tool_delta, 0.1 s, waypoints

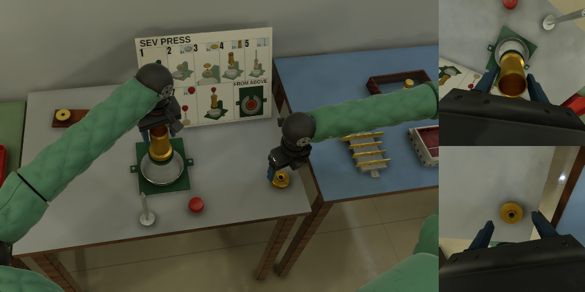R 254 1025 621, 0 100 0, 88 0 48, 80. L -105 898 641, 0 100 0, -90 0 -44, 63. Camera 1085, 5 82 56, 100 -6 0

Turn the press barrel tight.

R500499500 L500500500500500430500
